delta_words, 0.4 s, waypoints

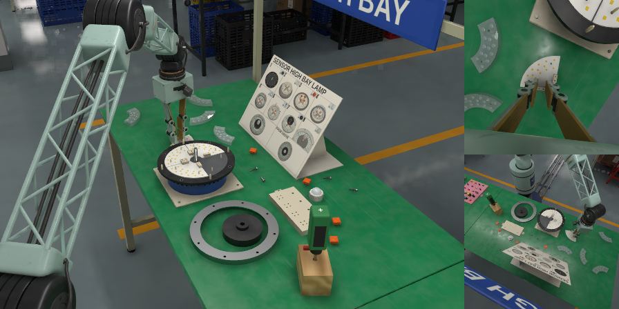R -207 885 1500, 0 100 0, -76 0 -65, 21. Camera 913, 0 54 84, 100 1 0

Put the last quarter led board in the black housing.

R up 13 tipaway 0 close 11
